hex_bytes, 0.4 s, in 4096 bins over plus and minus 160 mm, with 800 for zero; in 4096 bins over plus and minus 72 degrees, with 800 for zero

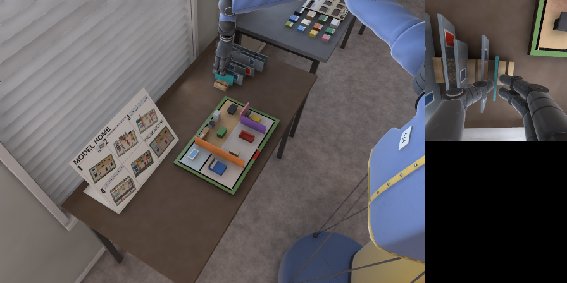R 62 1201 1264, -3 100 -6, -51 -7 -85, 9, tips 0 -16 177, 15 15 178, -15 15 178. Base. Camera 1285, 1 82 57, 100 -1 0

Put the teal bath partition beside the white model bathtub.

8078198777FE807801EFD800800800800800800800800800800800800
